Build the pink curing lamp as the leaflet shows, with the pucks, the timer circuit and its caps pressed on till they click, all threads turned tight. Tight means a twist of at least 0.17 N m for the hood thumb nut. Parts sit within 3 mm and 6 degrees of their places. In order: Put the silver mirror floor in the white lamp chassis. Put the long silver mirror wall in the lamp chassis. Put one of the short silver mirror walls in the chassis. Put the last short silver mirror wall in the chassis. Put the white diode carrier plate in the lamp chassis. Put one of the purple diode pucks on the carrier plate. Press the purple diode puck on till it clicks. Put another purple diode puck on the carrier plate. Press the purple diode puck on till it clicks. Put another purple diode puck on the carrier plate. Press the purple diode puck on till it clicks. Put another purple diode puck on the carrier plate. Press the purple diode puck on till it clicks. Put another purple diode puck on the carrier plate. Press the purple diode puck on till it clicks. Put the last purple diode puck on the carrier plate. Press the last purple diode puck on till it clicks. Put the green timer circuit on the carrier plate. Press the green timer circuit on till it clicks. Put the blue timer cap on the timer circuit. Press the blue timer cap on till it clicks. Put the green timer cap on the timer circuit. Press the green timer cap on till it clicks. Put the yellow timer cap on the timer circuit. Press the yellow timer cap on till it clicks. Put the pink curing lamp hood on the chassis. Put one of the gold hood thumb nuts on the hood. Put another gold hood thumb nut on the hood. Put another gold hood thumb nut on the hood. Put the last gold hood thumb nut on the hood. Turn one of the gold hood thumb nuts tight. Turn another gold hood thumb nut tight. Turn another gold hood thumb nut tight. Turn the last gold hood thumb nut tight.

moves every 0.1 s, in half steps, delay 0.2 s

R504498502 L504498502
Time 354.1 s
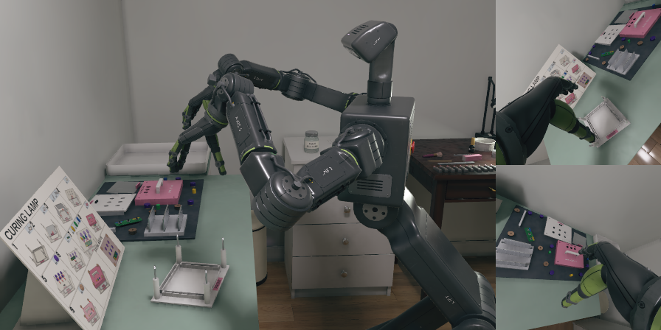C518 R460590628501600500406501535096t515488623i521606624m504606625r487607622l472604602e541562665 L470588520500600500593500464096t515512623i521394624m504394625r487393622l472396602e515582451

hold
Li501500500r500511501l500502501
R502498500 L502498500i502500500m501500500r500542494l502524507
Li502500500m502500500r502563467l506554496
Lr503550448l507561468
Lr502523457l505538455
Ll501511465
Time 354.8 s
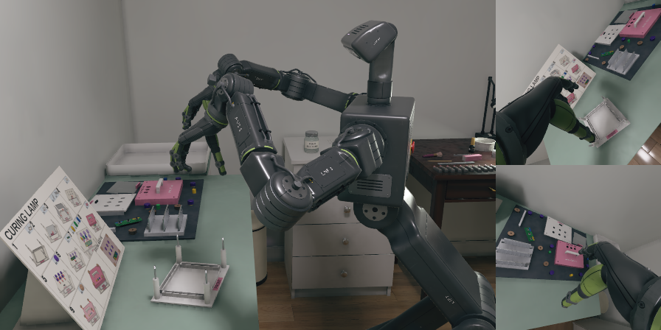C518 R460590628501600500406501535096t515488623i521606624m504606625r487607622l472604602e541562665 L470588520500600500593500464096t515512623i523394624m506394625r489457590l477451597e515582451

Ll500500486
Lr500500498l501500497
Lr500500498l501500498
R504500498496500500500 Lr500500498
R506504495490500501500 Lr500500498
R507508491484502501500e505506508 Ll500500499
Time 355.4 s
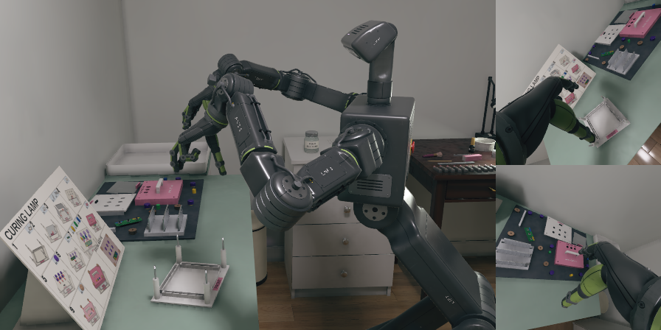C518 R460590628501600499406501535096t515488623i521606624m504606625r487607622l472604602e541563665 L470588520500600500593500464096t515512623i523394624m506394625r490461569l479462562e515582451

R509510487476504500500e509506513 L504496502
R512510481470504499500e513510517 Lr500499499l500499499
R514510477464504497500e514514519
R516508473456506496500e516516521 Lr500499499
R521506470448510494500e518518524
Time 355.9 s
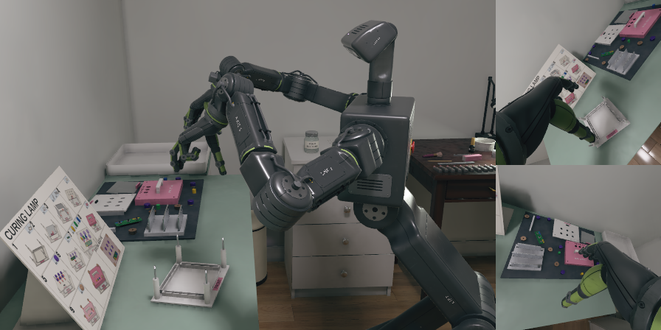C518 R462593623501598478407509537096t515488623i521606624m504606625r487607622l472604602e544565669 L470588520500600500593500464096t515512623i523394624m506394625r490460567l479461560e515582451

R523502468443514491500e522522526
R525492466439516491500e526524528
R529484468433518488500e529524531
R530474473427522484500e535526533
R530464480422524477500e539530534
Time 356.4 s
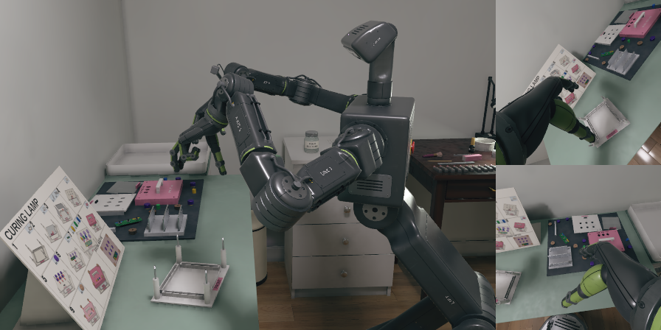C518 R467592612501573432414535536096t515488623i521606624m504606625r487607622l472604602e551571677 L470588520500600500593500464096t515512623i523394624m506394625r490460566l479461560e515582451

R527454488416526473500e541528532
R526446500412530468500e547528532
R523440516409532464500e551528533
R519436532405534458500e556526531
R514438549404534454500e560524529
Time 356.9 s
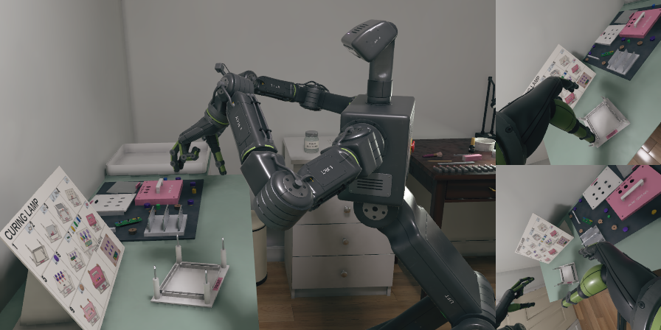C518 R474578607487505401436576512096t515488623i521606624m504606625r487607622l472604602e564578686 L470588520500600500593500464096t515512623i523394624m506394625r490460566l479461560e516582451

R510442569400534449500e564520528
R507452585398534445500
R506468599397534443500
R507486609395534441500
R508506617395534441500
